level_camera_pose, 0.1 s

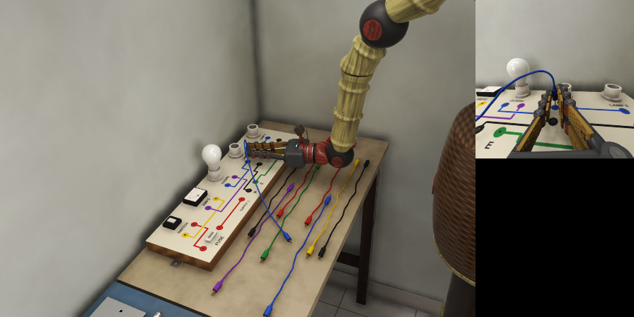R -27 800 1246, -93 11 35, 36 -1 93, 12. Base. Camera 878, -5 55 83, 100 9 0
R493700561407511535536499593012 B500500500

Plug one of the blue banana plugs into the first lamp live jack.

R493701562407511535536500593000
